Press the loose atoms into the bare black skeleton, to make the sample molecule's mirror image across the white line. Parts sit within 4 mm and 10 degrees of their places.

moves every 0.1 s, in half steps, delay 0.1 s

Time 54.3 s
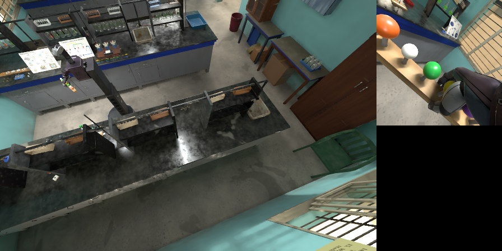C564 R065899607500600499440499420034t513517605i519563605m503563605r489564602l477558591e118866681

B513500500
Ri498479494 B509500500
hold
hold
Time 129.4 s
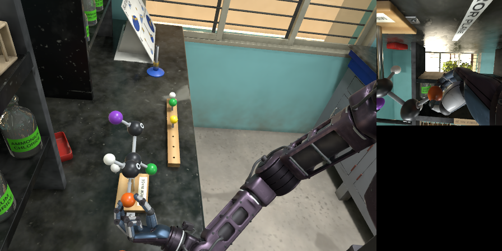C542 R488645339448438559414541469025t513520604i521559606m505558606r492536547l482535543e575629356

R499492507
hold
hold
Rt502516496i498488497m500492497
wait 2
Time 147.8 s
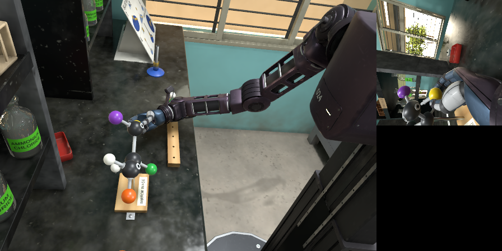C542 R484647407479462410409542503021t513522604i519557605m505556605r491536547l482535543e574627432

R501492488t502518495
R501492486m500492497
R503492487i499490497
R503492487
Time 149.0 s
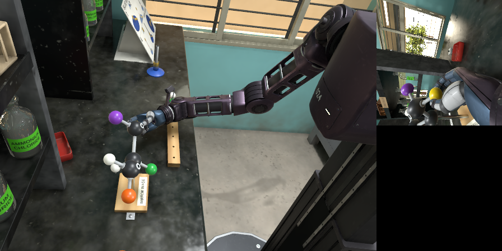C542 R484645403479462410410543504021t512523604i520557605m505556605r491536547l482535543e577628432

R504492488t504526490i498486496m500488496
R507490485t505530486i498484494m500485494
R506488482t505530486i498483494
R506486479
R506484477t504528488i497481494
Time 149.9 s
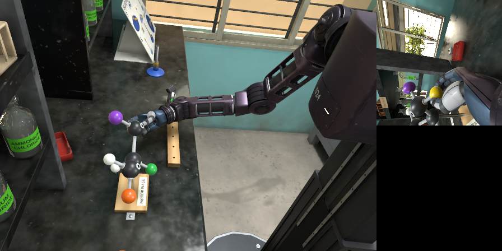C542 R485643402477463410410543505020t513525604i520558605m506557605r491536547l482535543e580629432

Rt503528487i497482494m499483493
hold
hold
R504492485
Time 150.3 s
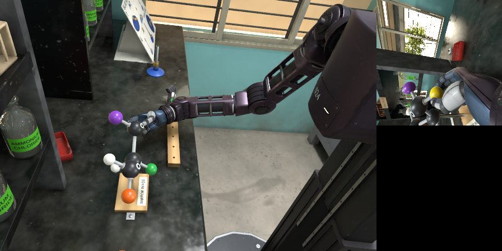C542 R485643402477463410410543505020t513525603i520558605m505558605r491536547l482535543e580629432

R502496491
R502498494
R501500496t502522491i499487496m500487495
Rt501508498i500495499m500496499
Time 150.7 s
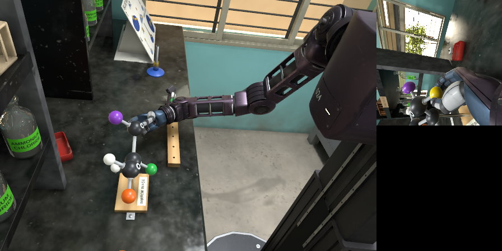C542 R485644402478463410410543504020t513525603i520558605m505557605r491536547l482535543e579629432

Rt500499500i500501500m500501500
Rt500497500i499504500m500503500
Rt500497500i499504500m500504500
hold
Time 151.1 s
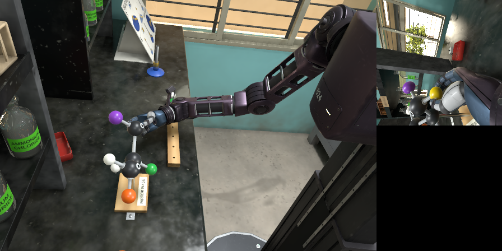C542 R485644401479462410410543503025t513522604i520561605m505560605r491536547l482535543e578629431

R500500500
R500504510t500497500i500499500m501500500r500499503l500499503
R500506516m500499500
R500504513t500497501m500499500r500498506l500498505
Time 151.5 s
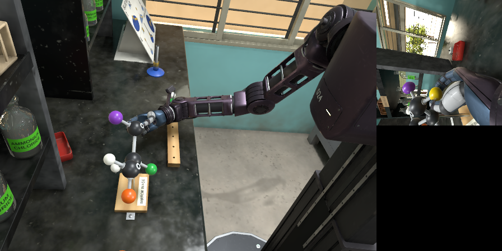C542 R485644403479462410410542503029t513520604i520562605m505562605r492535548l482534544e578629432

Rr500499503l500499502
R501500498
Rr500500502l501500501
Rt500505500i500495500m500495500r500500504l501500503
Rt500506500
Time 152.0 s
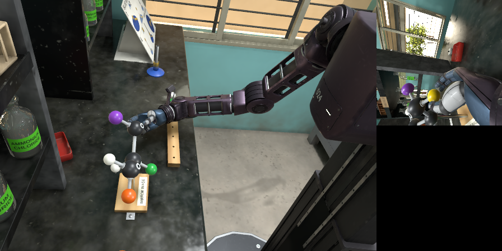C542 R485645404479462410410542503031t513518605i520561605m505561605r492534552l482533547e577628432

Ri500495500m500495500
Rt500505500i500495500m500495500
Rt500505500i500495500m500495500
Rt500499500i500495500m500499500
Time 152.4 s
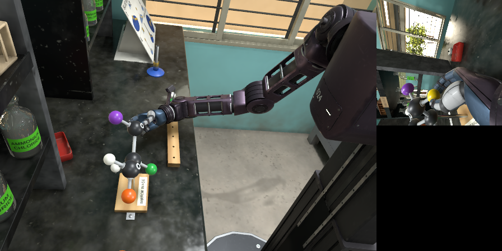C542 R485645404479462410410543503020t513523605i520556605m505556606r492534556l482533550e577628432

Rt501512496i499495498m500494497r500500499
Rt502524490i499490496m500489494r500500497l500500498
Rt502520493i499493497m500491496
Rm500489496
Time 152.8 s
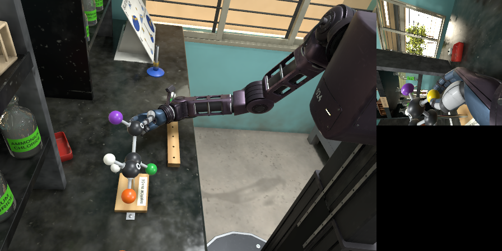C542 R485645404479462410410543503017t513525604i520553605m505555606r492534555l482533549e577628432

R501498496i499492498m500488495r500500498l501500498
R501496493t501517495r500500498
R503494490t502518494r500500498l500500498
R504492485i498491497m499487494r500501498
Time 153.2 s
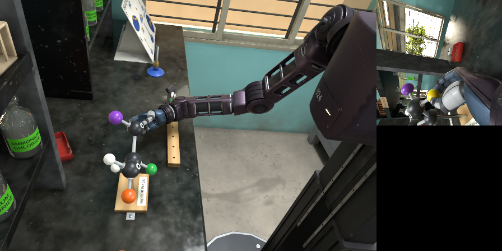C542 R485645404479462410410543504016t513526604i520554605m506556606r492534552l482533547e578629432

R504490482t502520493i498490497m499486494l500501499
R503488480
R504486475
R504484475
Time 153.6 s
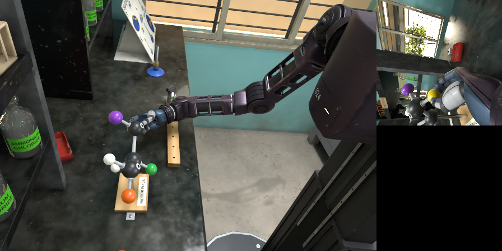C542 R485644404478463410410543504016t512526604i520554605m505556606r492535550l482534545e579629432

R504484472t503521492m500487494r500500499l500500499
hold
hold
hold
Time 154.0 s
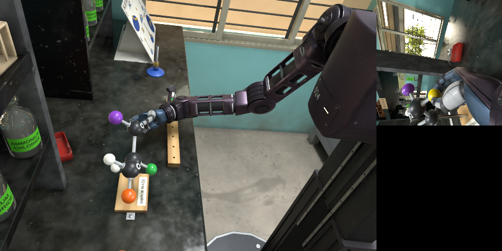C542 R485644404477463410410544505016t512527604i520555605m506557606r492535549l482534545e580629432

R501490480i498488496
R498492486r500501499l500501499
R499496492t503518493
R498498496t502517494i498489497m499486495r500501498
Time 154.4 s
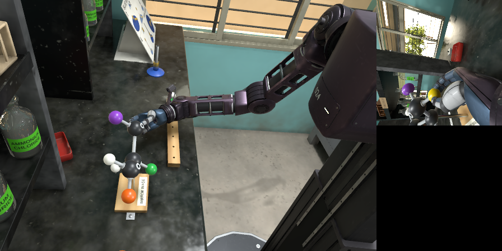C542 R485644404478463410410543504016t512528603i520555605m506558606r492535549l482534544e579629432

R498500499t502516495i498490498m499487496
Rt502512497i499493499m499491497
R500500497t501504499i500498500m500497499r500500501
Rt500500499i500502500m501502500
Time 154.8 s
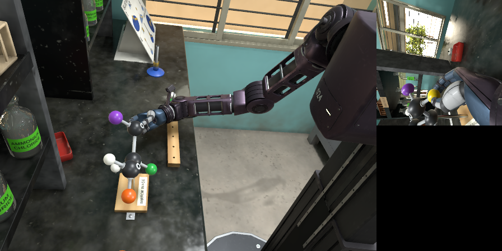C542 R485644404479462410410543504016t512526604i520554606m506556606r492536547l482535543e577628432

Rt500498499i500504499m501505499
Rt500496500i500506500m500507500
Rt500497500i500505500m500505500
Ri500502500m500502500
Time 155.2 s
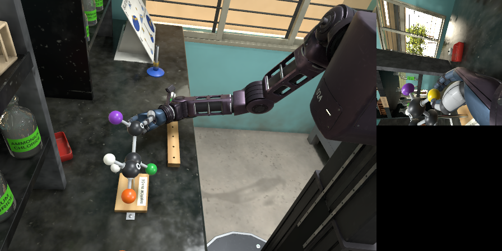C542 R485644404479462410410542503024t512523604i520559605m506562606r492536548l482535543e577628432

Rt500498500
R502500501t501493501i500504500m500503500r500498503l500500502
R503504515504500501500t501490501i500508500m499506500r500499503l500498504
R508510532509498505500i500507500r500500503l500499503
R511512547520492513500t500494500m499503499r500500503l501498503
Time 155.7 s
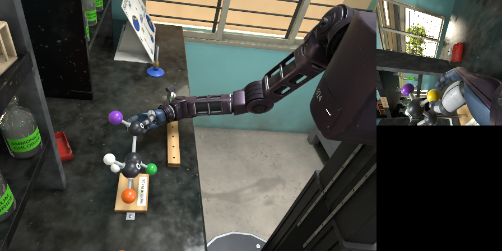C542 R485645405479463410409542504034t512517604i520563605m506565606r492535551l482534545e577628432

R515508555531488522500l501499502
R517504559542486528500l501499502
R520500559545484530500r500500502
R521498560546482532500l500500501
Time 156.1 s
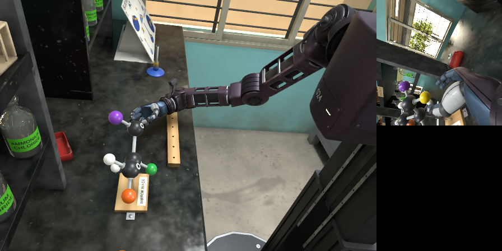C542 R488647415489478403405530505043t512511604i520567605m505568605r492535553l482532548e574624439

R523496559546482532500l500500501
R523496554548482530500r500499501
R525496553548484530500
R523492551546484532500e506468551
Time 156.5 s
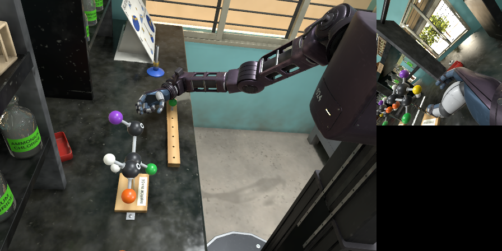C542 R492648427502509400400508499044t512511604i520567605m505568605r492534555l482532550e571619447

R524492550546482532500e510466551
R524492550546482532500e514468550
R526494548545482530500e521468545
R527494547545484530500
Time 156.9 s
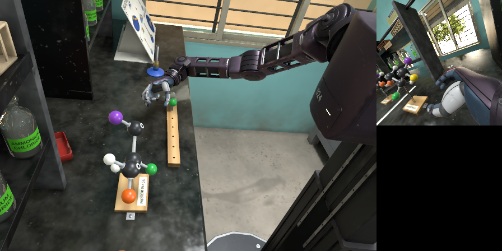C542 R497648438507541409401489487044t512511604i520567605m505568605r492534556l482532550e574613456

R527494547548484530500
R527494547548482530500
R527494544545482530500
R525496543545484530500
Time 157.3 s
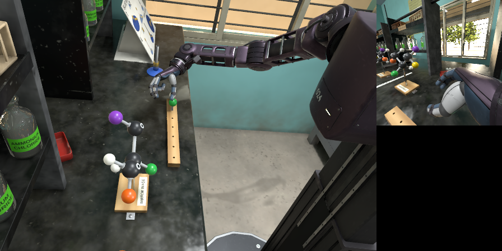C542 R502648448505569428408476470044t512511604i520567605m505568605r492534556l482532550e579608464

R526498541546484532500
R526500541546482532500
R526502541546482532500
R524506537545484530500
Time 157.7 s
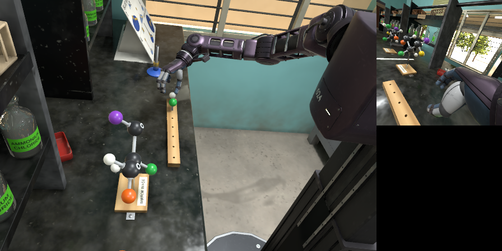C542 R507648458495588453419469451044t512511604i520567605m505568605r492534556l482532550e587605469

R524510534543484529500
R519514528539486525500
R514516524532490520500
R509520515519494512500
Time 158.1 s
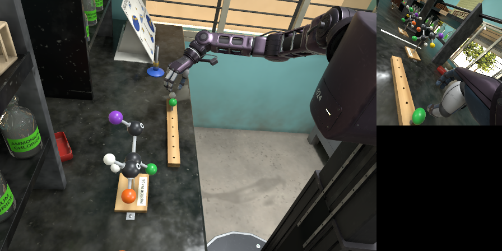C542 R511651466480596479431471434044t512511604i520567605m505568605r492534556l482532550e595603472

R504524508509496505500
R502518501
hold
hold
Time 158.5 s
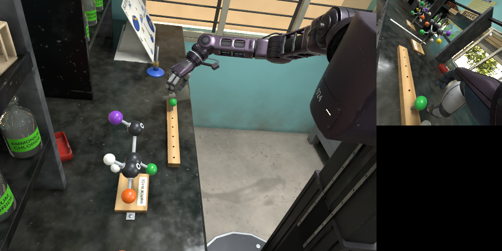C542 R512655469475596487435474429044t512511604i520567605m505568605r492534556l482532550e596604471

hold
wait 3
R498520496502500501500t500502500i500499500m500499500
R497540495503500502500t501508500i500496500m500497500r500500499l500501499
R496552492t500502500i500499500m500499500r499500500l500501500
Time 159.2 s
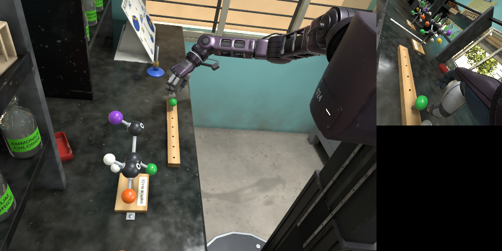C542 R512656469475596488435474429044t512511604i520567605m505568605r492534556l482532550e596605471

R495550493t500508499i500496499m500496499r500500499
R497542495t500502500i500499500m500499500r500500501l500500501
R497530495t500507499i499496500m500496500r500500499l500500499
Rt500497501i500500501m500499501r500500501l500500501
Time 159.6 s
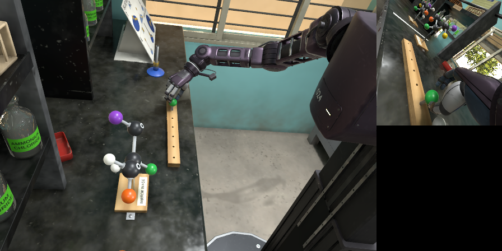C542 R511666468474596488435474429033t513518604i520564605m505565604r492534555l482533550e592610467

R500504497t500496500
hold
Rt500505500i500494500m500495500
Rt500505500
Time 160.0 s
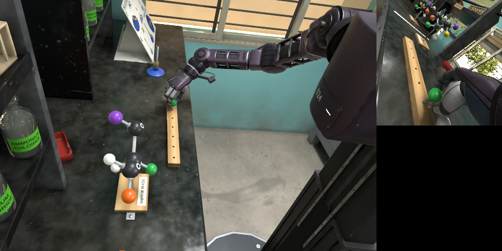C542 R510668468474596488435474429035t513516604i520564606m505564605r492534556l482533550e591610466

Ri500494500m500495500
R501498498i500496500m500495500
Rt500499500i500499500m500495500
Rm500497500
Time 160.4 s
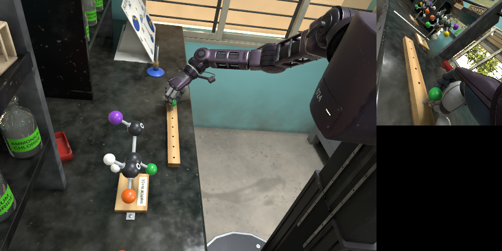C542 R510668468474596488435474429026t513519605i520558606m505558606r492534556l482533550e592610466

Rt500507499i499496499m500499499r500500499l500500499
Rt501513497i499493498m500497498r500500497l500500498
R500492497t501509498i500495499m500499499l501500498
R498480499t501509498i500495499m500497499l501500498
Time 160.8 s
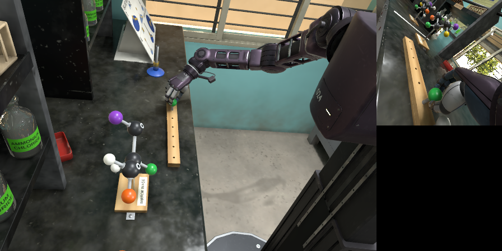C542 R511668468474596488435474429025t513519605i520557606m505557605r492534556l482533550e592610466

R498472499t501510498i499494499m500496499r500500498l501500498
R500468500i499493498r500500498
R500474497t501511497m500495498r500500498l500500498
Rr500500498l500500498
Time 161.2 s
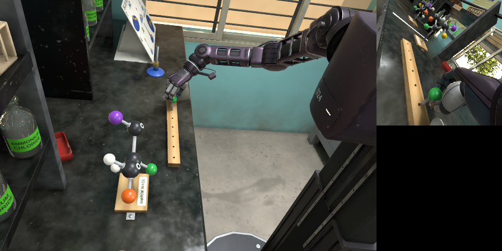C542 R510663468474596489435474429024t513520604i520557606m505557605r492534552l483533547e593609467

Rt501512497i499493498r500500498
R500498497r500500498l500500498
Rt501513497r500500498
R501496496r500501498l500501498
R501482488502498501500t501514497i499492498
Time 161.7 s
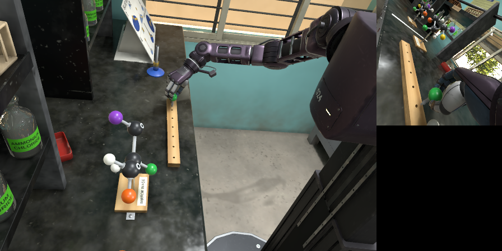C542 R510662468474596489435474429024t513520604i520556605m505556605r492533549l482533545e594608468

R502466478503494505500m500495498
R504454460506486512500t502514497r499501499l500501499
R506448438508478516500i498492498m500494498
R506446415512472520500
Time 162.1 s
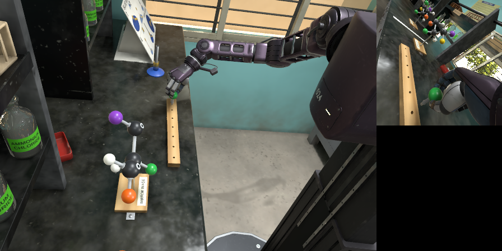C542 R510656464471595489439473425023t512520604i521556605m505556605r492534548l482535543e597606470

R506448403513468523500t502516496i498491498r500501499
R506452395513468523500
R506454393511468524500r500501500e506498502
R503456393511468524500
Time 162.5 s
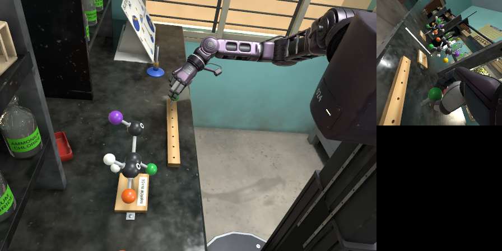C542 R511646447460591491459473413023t513520604i520557606m505556605r491535547l482535543e601605471

R504458391513468523500
R504460388513468523500
R504462388513468523500
R503464390510468523500
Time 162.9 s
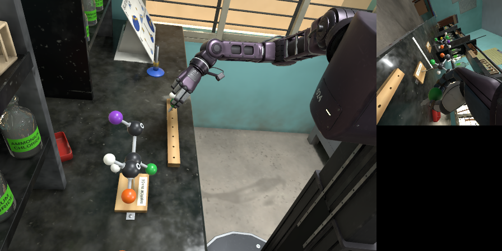C542 R512637426448585489483477404023t513520604i520557606m505556605r491536547l482535543e599606470

R503466390511470521500
R503466390513468523500
R501466389513468523500
R501468389513468523500
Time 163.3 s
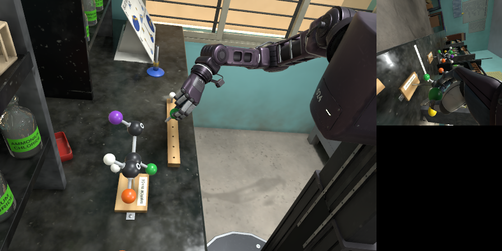C542 R512630404438577484507485401023t513520604i520557606m505556605r491536547l482535543e591610466

R498470389513470523500e437530445
R496472389513468523500e433528437
R494472388511468524500
R492476391513468523500
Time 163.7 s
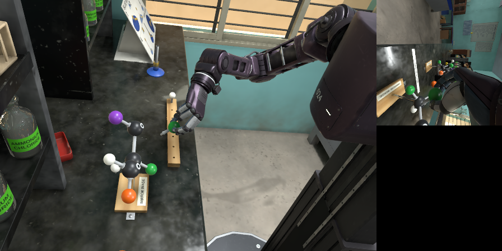C542 R511625385432569477527495404023t513520604i520557606m505556605r491536547l482535543e578616455

R489480397513470523500
R484490411511474519500
R480496428508480516500
R479504453504488508500
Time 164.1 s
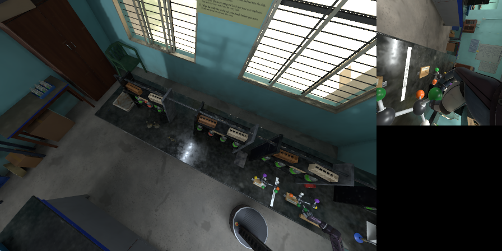C566 R775858185509560580401510504023t513520604i520557606m505556605r491536547l482535543e815856096

R488508531
R496506518500498500500
hold
R498500500
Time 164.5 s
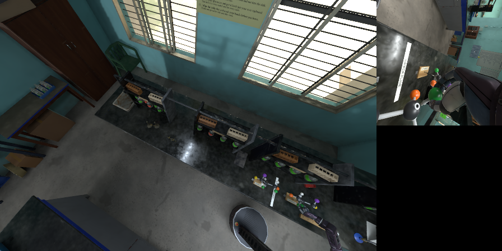C566 R771859192507558581401514498023t513520604i520557606m505556605r491536547l482535543e813855103

hold
R498500500
hold
hold
R499504504498502500500t501517495i499489497m500493498
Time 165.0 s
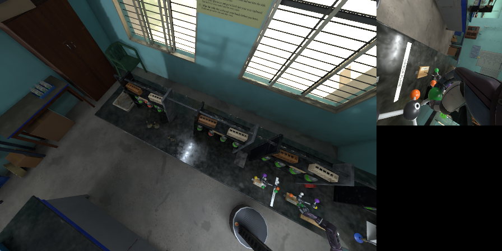C566 R772859192507558581401514498023t513520604i520557606m505556605r491536547l482535543e813855103

R501508508496504499500t501518495
R501508510
R501506510t502518495i498489497
R501506508
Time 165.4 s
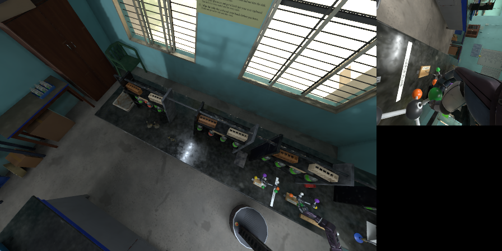C566 R772861193508559580401514500023t512521604i521556606m505556605r491536547l482535543e813855104

R503508508
R501506508
R503506508
R503506510
